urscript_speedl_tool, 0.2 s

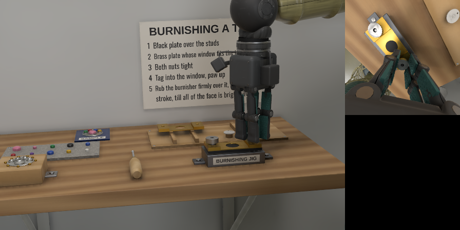R 146 275 959, -1 100 -1, 71 1 70, 21. Camera 334, -1 24 97, 100 3 0

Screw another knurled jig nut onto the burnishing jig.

speedl(in_tool([0.000, 0.000, 0.000, 0.01, 0.00, 1.98]), a=5)
rq_move(255)
